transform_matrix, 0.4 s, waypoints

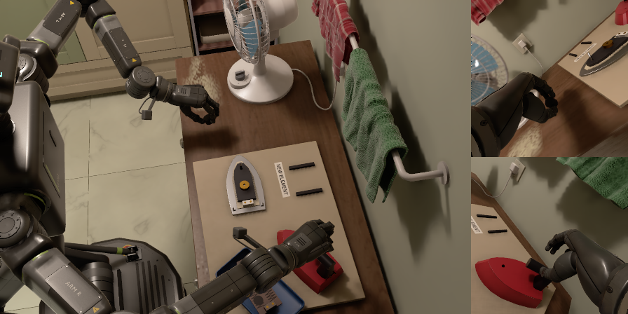R 641 -270 145, 38 21 -90, 79 44 43, 38, tips 15 20 125, 23 73 125, 6 73 125, -10 40 66, -21 39 59. L 455 214 73, 36 -8 -93, -90 21 -37, 20, tips 15 -29 124, 23 -62 126, 6 -65 126, -10 -41 64, -21 -39 58. Camera 422 -836 1343, 6 58 -82, 98 -19 -6
right matrix: -0.483 0.790 0.379 0.641 0.876 0.436 0.206 -0.270 -0.002 0.431 -0.902 0.145; gripper: 0.038; thumb: 0.015 0.020 0.125; index: 0.023 0.073 0.125; middle: 0.006 0.073 0.125; ring: -0.010 0.040 0.066; little: -0.021 0.039 0.059
left matrix: -0.226 -0.903 0.365 0.455 -0.974 0.211 -0.081 0.214 -0.004 -0.373 -0.928 0.073; gripper: 0.020; thumb: 0.015 -0.029 0.124; index: 0.023 -0.062 0.126; middle: 0.006 -0.065 0.126; ring: -0.010 -0.041 0.064; little: -0.021 -0.039 0.058

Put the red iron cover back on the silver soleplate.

right matrix: -0.483 0.790 0.378 0.641 0.876 0.436 0.206 -0.270 -0.002 0.431 -0.903 0.116; gripper: 0.032; thumb: 0.015 0.025 0.124; index: 0.023 0.070 0.125; middle: 0.006 0.070 0.125
left matrix: -0.226 -0.903 0.365 0.455 -0.974 0.211 -0.082 0.214 -0.003 -0.374 -0.928 0.073; gripper: 0.017; thumb: 0.015 -0.031 0.124; index: 0.023 -0.061 0.125; middle: 0.006 -0.063 0.125
